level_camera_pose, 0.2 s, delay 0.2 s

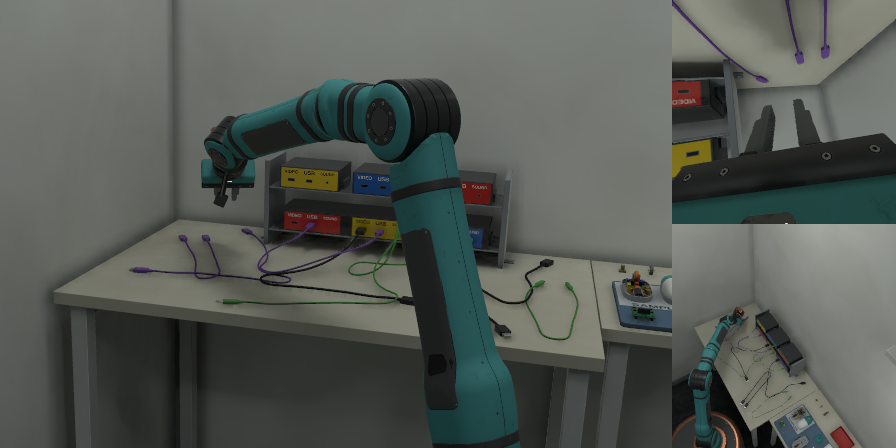R -227 432 1894, -13 65 75, -98 1 -18, 25. Camera 565, 1 25 97, 100 -4 0
R443608724487565575402501482025

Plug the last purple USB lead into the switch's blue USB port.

R434614729480565574404500474025
